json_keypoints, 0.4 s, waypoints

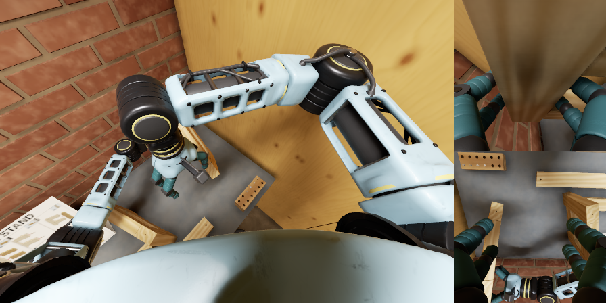R 289 77 1225, 0 0 -100, -67 74 0, 84, tips 19 -50 131, 19 50 131, -19 50 131, -19 -50 131. L 605 142 1085, 66 -74 -11, -63 -46 -63, 56, tips 18 38 131, 19 -34 131, -19 -36 131, -19 36 131. Base. Camera 123 -7 1597, 51 -7 -86, -13 -99 0
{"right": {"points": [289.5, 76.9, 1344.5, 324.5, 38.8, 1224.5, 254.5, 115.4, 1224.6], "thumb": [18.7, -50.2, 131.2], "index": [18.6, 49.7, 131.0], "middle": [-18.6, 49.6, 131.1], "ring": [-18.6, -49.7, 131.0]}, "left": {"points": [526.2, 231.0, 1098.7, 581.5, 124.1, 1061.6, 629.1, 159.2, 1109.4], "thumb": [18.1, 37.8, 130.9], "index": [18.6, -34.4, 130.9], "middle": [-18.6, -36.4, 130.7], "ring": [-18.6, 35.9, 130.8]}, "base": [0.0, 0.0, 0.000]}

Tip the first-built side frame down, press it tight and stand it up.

{"right": {"points": [289.4, 77.3, 1344.9, 324.5, 39.1, 1224.8, 254.4, 116.0, 1224.9], "thumb": [18.7, -50.4, 130.9], "index": [18.6, 50.1, 131.0], "middle": [-18.6, 50.4, 130.8], "ring": [-18.6, -49.7, 130.9]}, "left": {"points": [533.9, 266.3, 1074.0, 601.5, 170.5, 1034.5, 642.3, 209.3, 1056.4], "thumb": [18.5, 5.5, 121.9], "index": [16.6, 7.4, 113.9], "middle": [-20.6, 9.6, 111.8], "ring": [-20.6, -9.9, 111.9]}, "base": [-0.1, 0.0, 0.000]}
